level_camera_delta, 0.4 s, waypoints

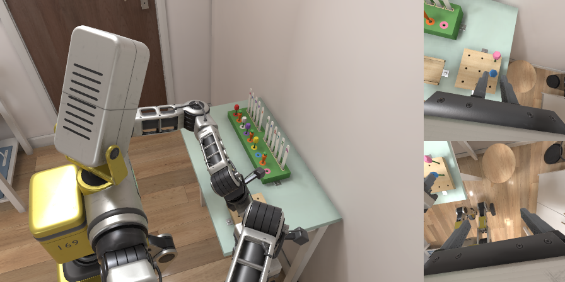R 92 686 268, 0 100 0, 37 0 -93, 110. L 137 825 505, 47 87 15, 30 0 -95, 27. Base. Camera 947, 1 72 69, 100 -1 0

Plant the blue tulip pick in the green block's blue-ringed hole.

R500500500 L512542504500500500500 B500500500
